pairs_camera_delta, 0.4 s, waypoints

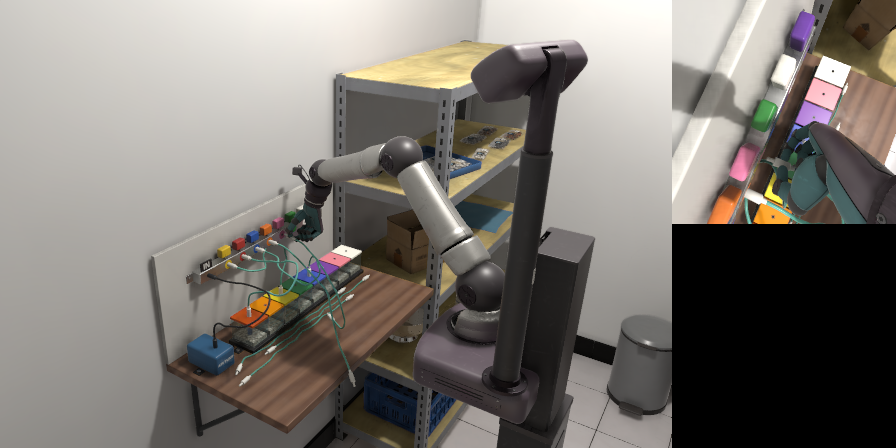R -137 49 1812, -66 75 -5, 40 41 82, 0, tips 18 35 107, 20 55 108, 6 45 62, -10 43 56, -22 42 51. Base. Camera 1854, 0 -91 -41

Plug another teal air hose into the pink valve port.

position x=-9 y=-3 z=+5 rotation rx=+0.7 ry=+1.6 rz=+1.6 grip=+1 thumb thumb_x=+1 thumb_y=+8 thumb_z=-4 index index_x=+0 index_y=-8 index_z=-5 middle middle_x=+0 middle_y=+0 middle_z=+0 ring ring_x=+0 ring_y=+0 ring_z=+0 little little_x=+1 little_y=-1 little_z=+1 | base forward=+0 left=+1 turn_left=+0.0
